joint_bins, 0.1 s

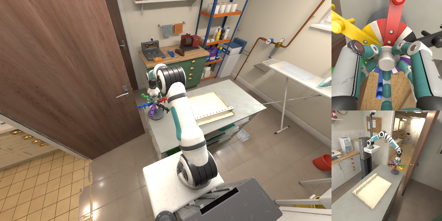R joints 2 49 76 0 55 -138, 704 -25 207, -1 0 -100, -71 70 0, 42, tips 0 -29 147, 28 -9 147, 17 24 147, -17 24 147, -28 -9 147. Torso joints 842. Base. Camera 14 157 933, 58 -25 -78, -39 -92 0

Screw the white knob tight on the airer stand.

128 128 128 128 128 102 53 128 129 128 127 128 128 127 127 128 129 127 128 130 128 128 128 128 128 128
